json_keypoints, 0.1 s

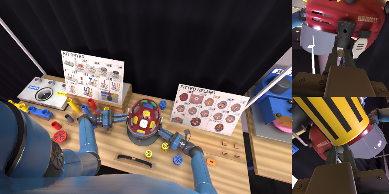R 426 4 129, 36 93 -7, -82 35 44, 17. L 432 235 197, 37 -93 -7, 93 37 0, 17. Base. Head 14 56. Camera 98 20 971, 54 14 -83, 25 -97 0
{"right": {"points": [382.9, -107.6, 137.5, 441.0, -2.3, 120.8, 410.3, 10.7, 137.4]}, "left": {"points": [387.4, 345.7, 204.9, 449.2, 241.5, 196.9, 414.6, 227.6, 197.0]}, "base": [0.0, 0.0, 0.000], "head": [0.250, 0.976]}

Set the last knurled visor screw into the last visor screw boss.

{"right": {"points": [383.3, -107.6, 137.7, 434.4, 0.7, 125.1, 418.0, 7.7, 134.0]}, "left": {"points": [382.8, 355.2, 211.8, 440.4, 249.6, 200.2, 414.2, 239.1, 200.2]}, "base": [0.0, -0.2, -0.001], "head": [0.249, 0.976]}
